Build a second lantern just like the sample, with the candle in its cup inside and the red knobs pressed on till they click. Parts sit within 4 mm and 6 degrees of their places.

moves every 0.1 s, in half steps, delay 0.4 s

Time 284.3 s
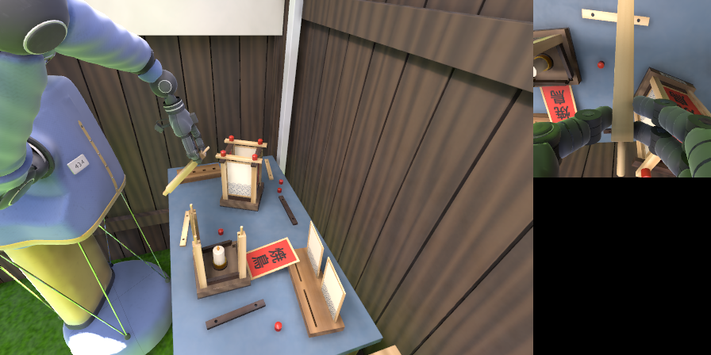C537 R443630449528596506480500598016t500480676i515519678m485520677e423509343

R479502554508466487500e515514504
R478504552509466489500e517518500
R478504552511466488500
R479504551512466489500
R481504553512466489500
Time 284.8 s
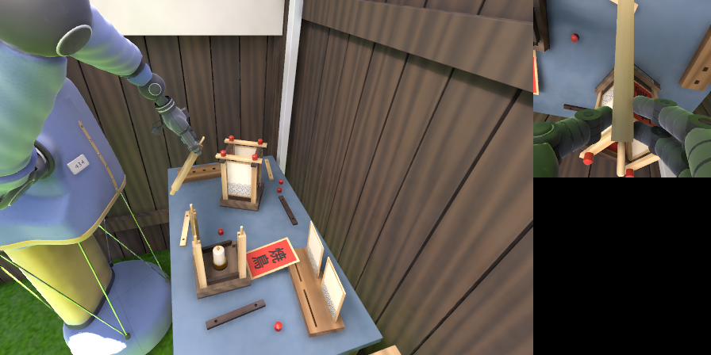C537 R438631464536591521450500587016t500480676i515519678m485520677e426511349

R481506553513466491500
R481506553513466491500e539552483
R481506553514464493500e540560477
R481508553514464493500
R482508551515466494500
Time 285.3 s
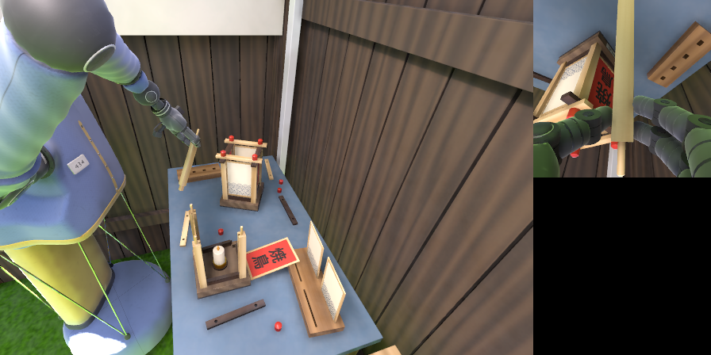C537 R433632479536584541425500566016t500480676i515519678m485520677e432517350

R483508553515466494500
R483510553517464496500
R483510553515464497500
R483512553516466499500e542594480
R482514554516466499500e540596487
